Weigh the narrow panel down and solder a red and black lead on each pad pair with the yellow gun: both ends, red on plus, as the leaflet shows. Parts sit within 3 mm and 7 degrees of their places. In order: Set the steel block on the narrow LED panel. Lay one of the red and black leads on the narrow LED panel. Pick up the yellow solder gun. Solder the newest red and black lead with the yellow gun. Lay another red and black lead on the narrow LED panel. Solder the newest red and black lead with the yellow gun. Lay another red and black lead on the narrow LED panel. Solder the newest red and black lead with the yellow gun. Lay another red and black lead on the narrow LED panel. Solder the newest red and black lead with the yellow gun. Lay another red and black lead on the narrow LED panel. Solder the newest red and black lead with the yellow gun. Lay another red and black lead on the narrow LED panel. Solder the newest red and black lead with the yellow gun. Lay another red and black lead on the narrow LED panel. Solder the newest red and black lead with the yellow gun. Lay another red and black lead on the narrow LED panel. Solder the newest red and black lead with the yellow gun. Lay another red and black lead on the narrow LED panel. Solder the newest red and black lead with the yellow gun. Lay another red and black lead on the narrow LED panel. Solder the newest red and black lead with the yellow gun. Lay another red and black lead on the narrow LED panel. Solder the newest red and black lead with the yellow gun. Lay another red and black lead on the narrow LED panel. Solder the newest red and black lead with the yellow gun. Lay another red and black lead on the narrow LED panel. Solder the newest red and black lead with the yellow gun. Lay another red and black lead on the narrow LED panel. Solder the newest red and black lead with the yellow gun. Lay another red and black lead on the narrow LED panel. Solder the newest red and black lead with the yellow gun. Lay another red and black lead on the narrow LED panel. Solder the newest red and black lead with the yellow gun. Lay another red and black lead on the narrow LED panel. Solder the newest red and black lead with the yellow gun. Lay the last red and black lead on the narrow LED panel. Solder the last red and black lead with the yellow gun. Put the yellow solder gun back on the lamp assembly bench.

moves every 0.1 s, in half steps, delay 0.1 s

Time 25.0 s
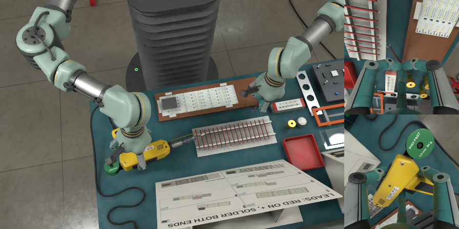C567 R469707309490597476450516585064t500458646i534519646m467521646e414645360 L566727363500600500436501577000t500509632i507496632m493497632e613644410

R588430561465458519500t501529491i470473483m518487494 L457506592502588499500
R594434567465458519500 L464516579500566500500
R601436572465458519500 L472522561500544500500
R605444579465458519500t501529491m517487494e598428500 L484524536501524502500
R606452583467460518500e613412510 L492522518
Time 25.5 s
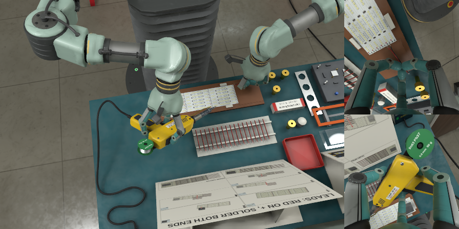C567 R491693323489584446422527557064t500459646i533519646m466521646e428631358 L559731379500600500481501598000t500509632i507496632m493497632e614644412

R598468578472466515500t501529491i470472483m516488495e617420517
R585482572477474513500e614436524 L499504503
R566500557487482509500e594464521
R548508542491488505500e570490514
R528512526
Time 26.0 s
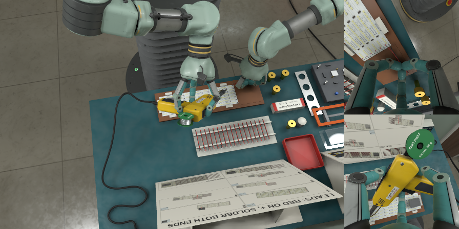C567 R510690337494572431410526536064t500458646i533519646m466520646e452617363 L559733380500600500482500598000t500509632i507496632m493497632e614646412

R516510516
Rt501529491i471471483m515489495
hold
hold
hold
hold
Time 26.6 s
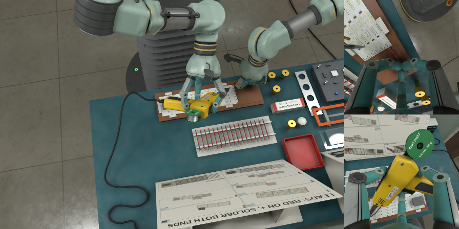C567 R513691339494572431410527535064t500458646i533519646m466520646e455619363 L558733379500600500482500598000t500509632i507496632m493497632e614646412

R497496502 L497498502
hold
R497498502
hold
L497496502
R497496502498500501500
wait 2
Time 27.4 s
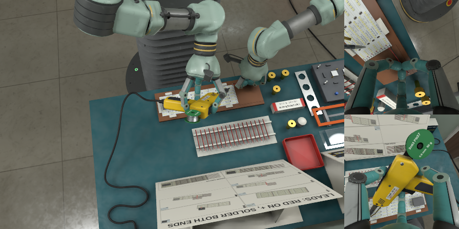C567 R512692338494572431410527535064t500458646i533519646m466520646e455619363 L558733379500600500482500598000t500509632i507496632m493497632e614646411

L498498501
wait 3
L500502500
L503506496
L503510496
L500508500
hold
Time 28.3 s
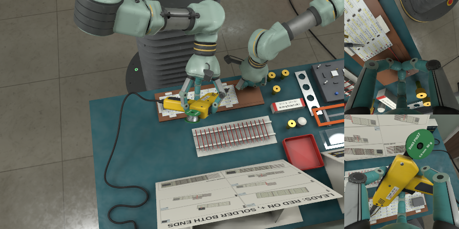C567 R512692338494572431410527535064t500458646i533519646m466520646e455619363 L559734378500600500482500598000t500509632i507496632m493497632e614647411

hold
Lt500497498
hold
hold
Lt500498498
Lt500501500i500500499m500499499
